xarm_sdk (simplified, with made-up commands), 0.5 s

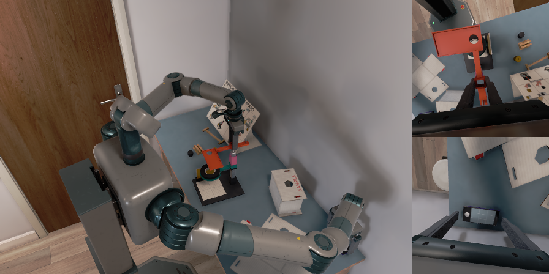R 746 -417 42, 10 -2 -99, 21 98 0, 128. L 566 129 276, 2 0 -100, 28 96 0, 28. Base. Camera -147 -739 1317, 41 63 -66, 83 -56 -2
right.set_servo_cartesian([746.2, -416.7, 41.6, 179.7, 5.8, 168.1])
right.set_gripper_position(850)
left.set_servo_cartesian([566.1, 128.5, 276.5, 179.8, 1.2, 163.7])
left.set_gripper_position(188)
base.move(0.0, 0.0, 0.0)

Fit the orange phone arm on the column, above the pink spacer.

right.set_servo_cartesian([746.5, -416.8, 41.4, 179.7, 5.8, 168.1])
left.set_servo_cartesian([563.2, 126.7, 269.2, 180.0, 0.9, 164.8])
left.set_gripper_position(123)
